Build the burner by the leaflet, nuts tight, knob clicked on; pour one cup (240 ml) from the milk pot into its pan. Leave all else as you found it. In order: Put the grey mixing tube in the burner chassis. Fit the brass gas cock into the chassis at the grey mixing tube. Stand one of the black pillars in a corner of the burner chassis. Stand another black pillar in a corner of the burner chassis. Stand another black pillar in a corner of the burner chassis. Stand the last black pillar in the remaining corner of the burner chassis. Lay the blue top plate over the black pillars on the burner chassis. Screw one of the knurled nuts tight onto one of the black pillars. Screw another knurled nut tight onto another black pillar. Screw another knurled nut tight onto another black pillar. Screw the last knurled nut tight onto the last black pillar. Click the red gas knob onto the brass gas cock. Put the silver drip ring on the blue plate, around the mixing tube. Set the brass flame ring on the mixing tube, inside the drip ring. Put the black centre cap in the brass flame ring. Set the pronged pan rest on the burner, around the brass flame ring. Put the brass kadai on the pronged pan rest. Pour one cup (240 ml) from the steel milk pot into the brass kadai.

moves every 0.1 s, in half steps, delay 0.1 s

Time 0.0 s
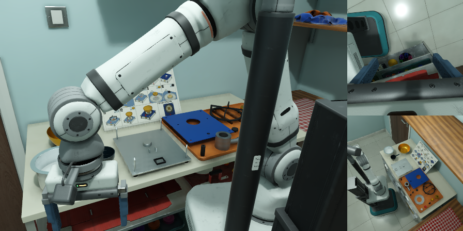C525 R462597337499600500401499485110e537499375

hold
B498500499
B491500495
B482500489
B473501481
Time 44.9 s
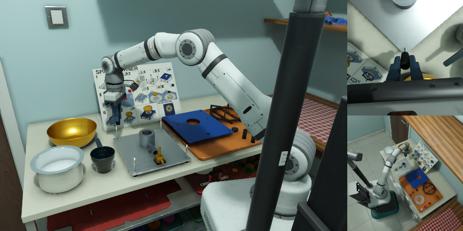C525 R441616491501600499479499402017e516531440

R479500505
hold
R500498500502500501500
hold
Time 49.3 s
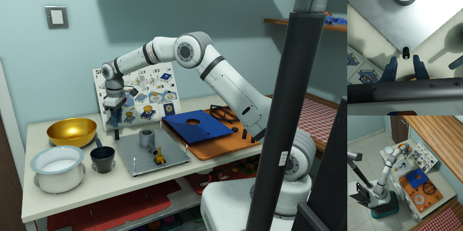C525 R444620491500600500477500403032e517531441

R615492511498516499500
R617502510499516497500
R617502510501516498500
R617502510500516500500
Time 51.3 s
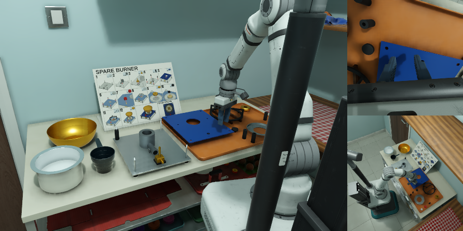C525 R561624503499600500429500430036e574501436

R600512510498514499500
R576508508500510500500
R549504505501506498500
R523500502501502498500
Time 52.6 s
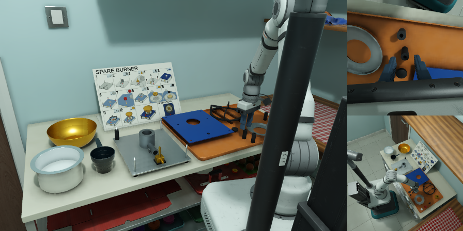C525 R585631504500600500422500437036e583504441

R499532497
R498514499
hold
R500500500
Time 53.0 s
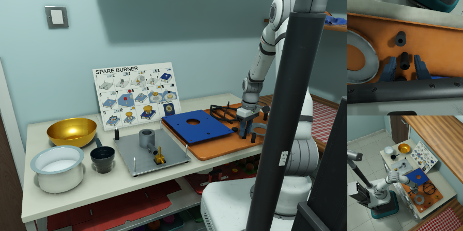C525 R585638504500600500422500437036e583506446

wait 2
R502500501500502500495
hold
R500500500500500500500
hold
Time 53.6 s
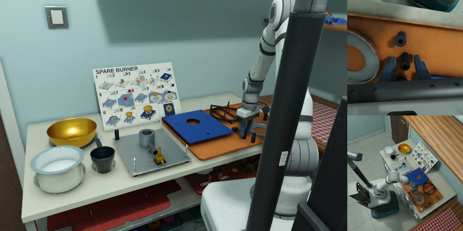C525 R585638504500600500422500438035e583506446

R500498500500500500495
hold
R500500500500500500495
hold
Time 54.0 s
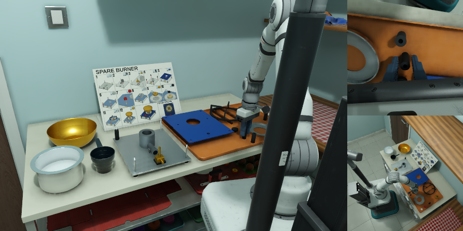C525 R585638504500600500422500438026e583506446

R500500500500500500495
hold
R500498500500500500495
hold
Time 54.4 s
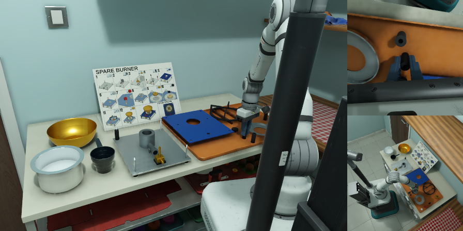C525 R585638504500600500422500438016e583506446

hold
R500500500500500500505
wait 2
R500486500
R500466500
R500436500
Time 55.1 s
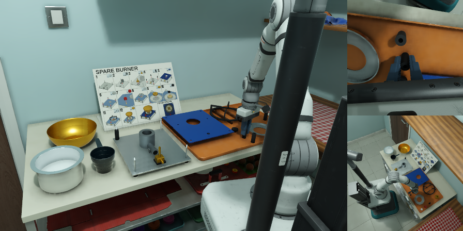C525 R585636504500600500422500438016e583506446

R498412499
R489396500
R471398503
R438430508
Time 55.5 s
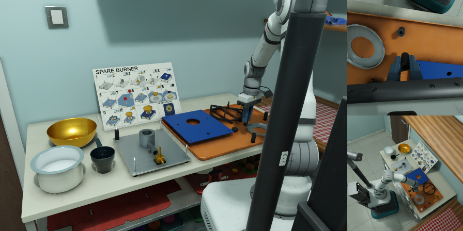C525 R583618504500600500422500438016e582501435

R406468513
R386496517
R382504515
R385506514
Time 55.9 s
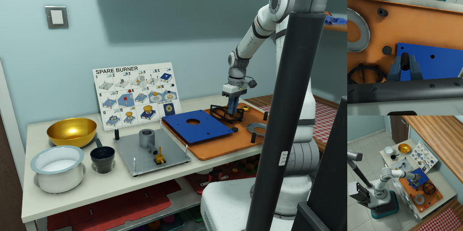C525 R564612506501600500422500438016e577499431

R385508514
R384508516
R382506515
R382506515
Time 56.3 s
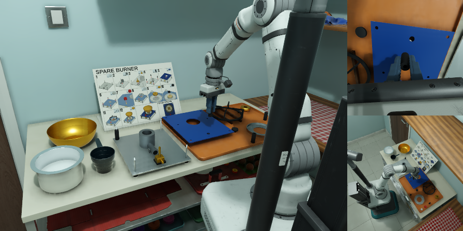C525 R541613509500600500422500438016e568502436

R384508516
R384508516
R385506514
R385506514
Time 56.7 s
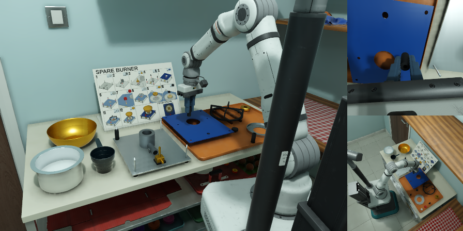C525 R517615512500600500422500438016e557507442

R386506515
R390506516
R400504513502500501500
R425504509
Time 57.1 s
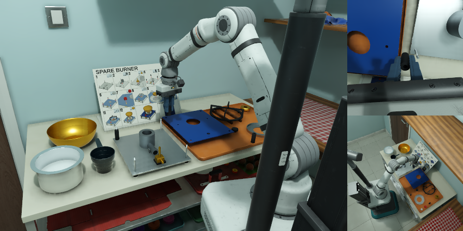C525 R494616515500600499422500438016e545515447

R451502506
R478500503
R493500502
hold
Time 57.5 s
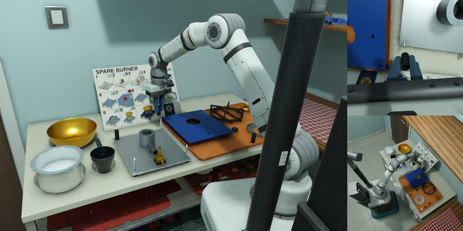C525 R485616516500600500422500438016e538520450

hold
R512504485501500496500
R523510472505500493500
R517514476506500494500
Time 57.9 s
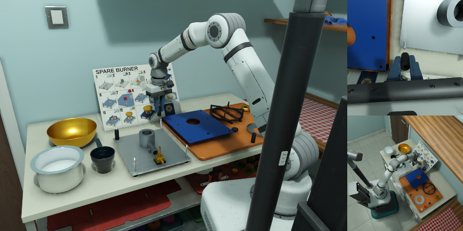C525 R487617515501600501422502438016e539520449

R505516493504500495500
R496516505
R496516505
hold
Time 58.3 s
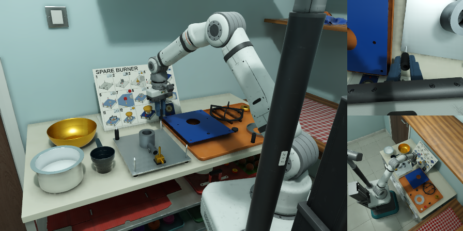C525 R488620513504600503422505438016e538519448

hold
hold
R498502499
R499506497
R499514496
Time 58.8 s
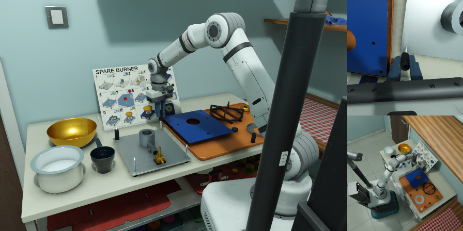C525 R488621513505600503422505438016e538520448

R499520497
R500528500496500505500
R502534501493500508500
R502542501
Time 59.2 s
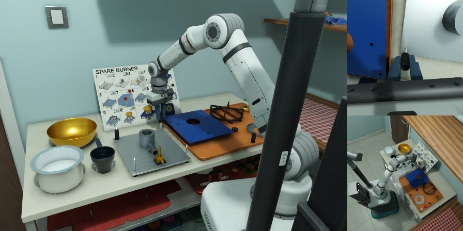C525 R488625513504600503422505438016e537520449

R500546500499500504500
R500540500499500502500
R500528500
R500516500
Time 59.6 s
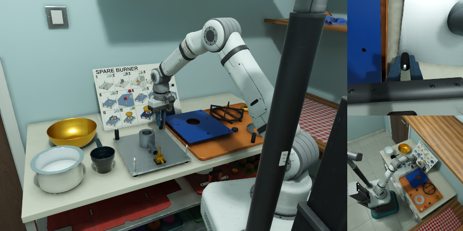C525 R488633513500600500422500438016e536524452

hold
hold
R501504498500500500516
hold
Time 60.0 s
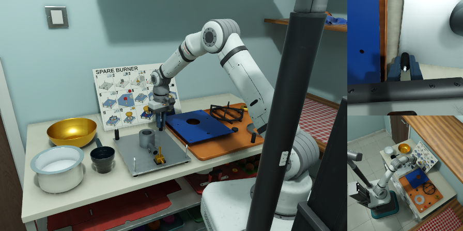C525 R488635513500600500422500438016e536524453

hold
hold
hold
hold
hold
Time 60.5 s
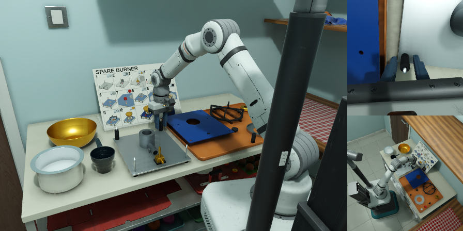C525 R488636513500600500422500438032e536524453

hold
R500484500
R500466500
R502436501
R509418499500500500504
R538424494
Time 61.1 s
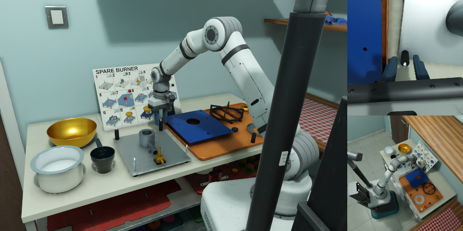C525 R488629513500600500422500438032e537522451

R572448488
R598478482498500499500
R609498481
R613510481
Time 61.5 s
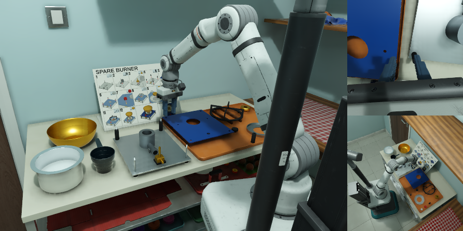C525 R500618511500600500422500438036e547513445

R616512480
R614510479
R614510479
R614510479
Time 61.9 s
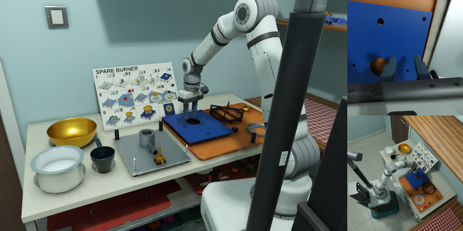C525 R523620507500600500422500438036e558506441

R614510479
R614510479
R613510481
R615510481
